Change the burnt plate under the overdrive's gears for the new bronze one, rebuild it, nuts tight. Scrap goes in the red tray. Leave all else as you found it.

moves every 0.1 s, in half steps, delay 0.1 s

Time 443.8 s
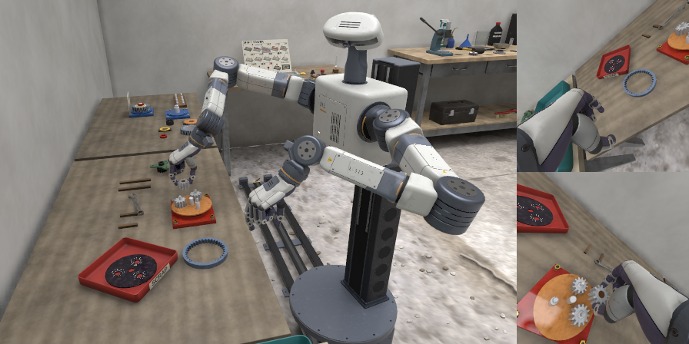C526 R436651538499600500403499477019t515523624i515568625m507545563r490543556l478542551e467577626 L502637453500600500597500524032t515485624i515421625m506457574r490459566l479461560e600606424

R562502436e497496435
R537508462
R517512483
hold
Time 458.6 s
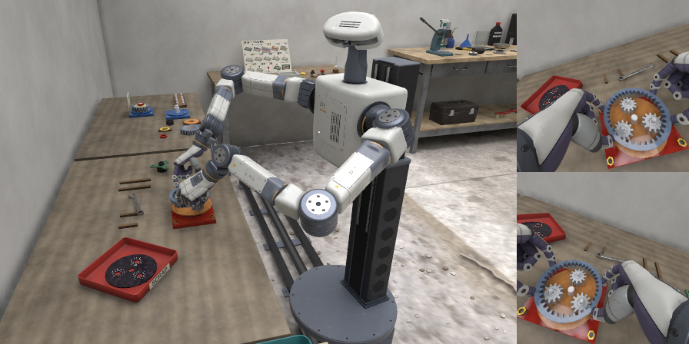C526 R436658549509593465402502483028t513515625i519580626m506534576r491533567l481534560e472589649 L445658518489593535593497537027t513484625i519420626m506466576r491467567l480465560e536631457

R513494484498496498500 L502496523504502499500
R517496485499496494500 L506496523505502497500
R515498484 L506500523t501498499
R513502484 L502502523t503497499
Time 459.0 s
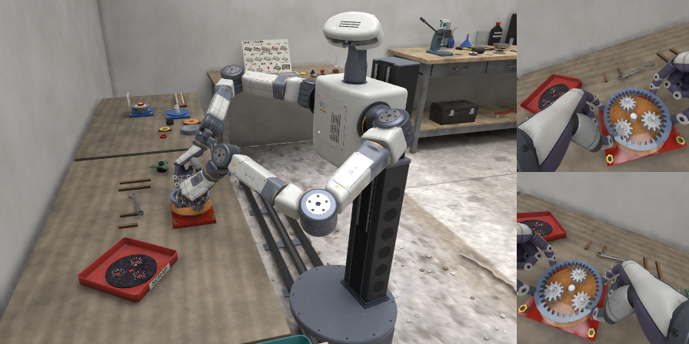C526 R437659549511593466402505482028t513515625i519580626m506534576r491533567l481534560e472589649 L446658518491593535593495537027t513485625i519420626m506466576r491467567l480465560e536631458

R509504483 L501506520t505495498
R507504485 L501506520t510494498
R507502485 Lt515493499
Lt518492500
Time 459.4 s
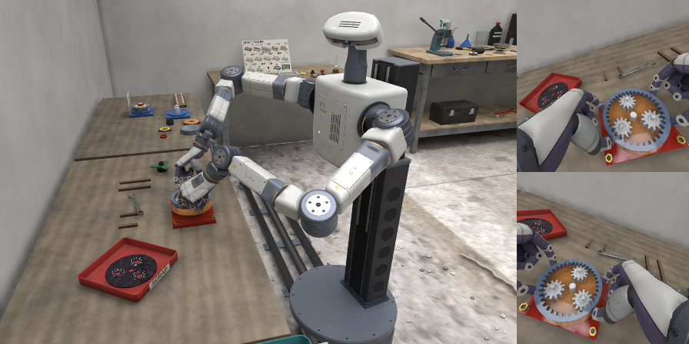C526 R437660549511593466402505482028t514514625i519580626m506534576r491533567l481534560e472590648 L446660518491593535593495537026t511483623i519419625m506466576r491467567l480465560e536632458

Lt521491500
hold
Lt502499501
Lt502499501
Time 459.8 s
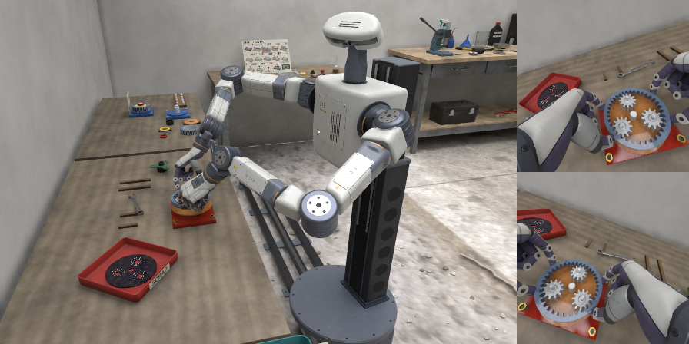C526 R437660549511593466402505482027t514515625i519580626m506534576r491533567l481534560e472590648 L446660518491593535593495537026t514483624i520419626m506466576r491467567l480465560e537632458

Lt503498501
R509498485 L500500522t509496500
R509504485 L501506520t513495499
R509510485 L501512520t517494498
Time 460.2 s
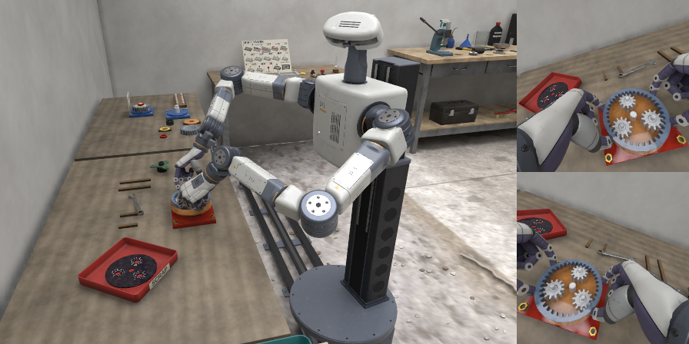C526 R437661549511593466402505482028t514514625i519580626m506534576r491533567l481534560e472590648 L446661518491593535593495537026t511484625i519419625m506466576r491467567l480465560e537632458

R507512485 L499514520t520493498
R507512485 L499512520
R509508483 L499510520t502499501
R511504484e495498491 L501506520t502498501
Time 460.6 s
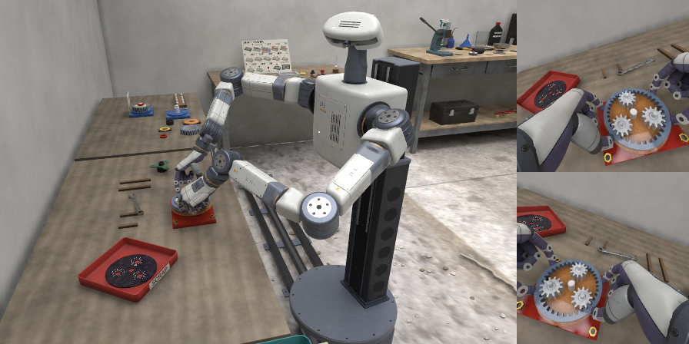C526 R437664549511593466402505482027t514515625i519580626m506534576r491533567l481534560e472591648 L446664518491593535593495537027t514484624i520419626m506466576r491467567l480465560e537634458

R509500483 Lt504496502
Lt509494502
L501498520t514493501
Lt517492499
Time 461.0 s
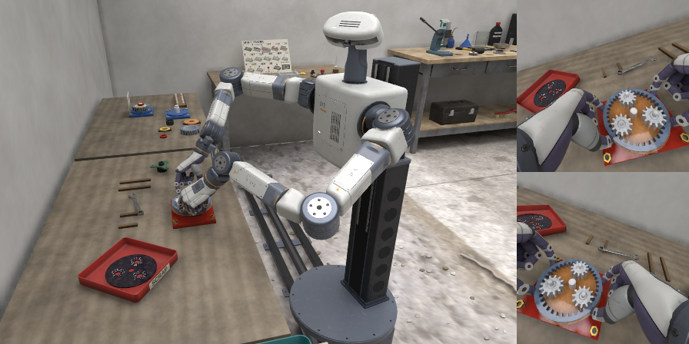C526 R437665549511593466402505482028t514514625i519580626m506534576r491533567l481534560e471591647 L446665518491593535593495537026t511484626i519419626m506466576r491467567l480465560e538634458

Rt507502500i502498500 Lt511493499i501506500
R506494491t503500500i501499500 L500498514t504498500i501502500
R505494497t501500500i500499500 L503498509t499502500i500499500l500501500
R504494503 L504496501l500501500
R501496508t502500499i497498499m501509498r499507499l498505500 L505498493l500499500
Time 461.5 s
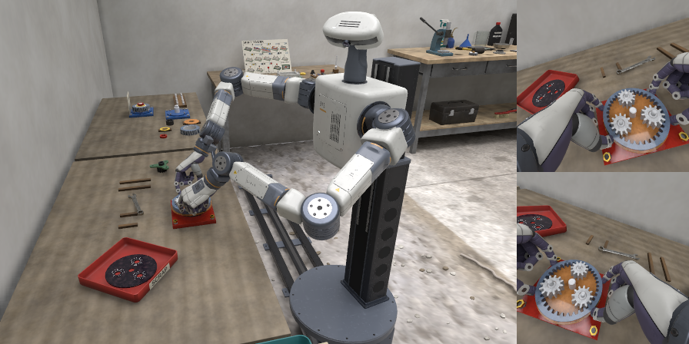C526 R437665549512593465402505481029t513514625i518581626m506534576r491533567l481534560e472591648 L446665518491593536593495536027t511484625i518417626m506466576r491468567l480466560e538634458

R496498511t502505499i498496500l499505499 L504498489l500499500
R495500515t501509498i498492499m500506497r500505498l500503498 L505500485t504497499i497503500m501491498r500492499l499495499
R496500513t500499500i499500500m500502500r500502500l500501500 L504500489t504493499i497507500m501492497r500493498l500496498
R496498510 L504500490t503502500i497503500m500493499r500494499l500497500
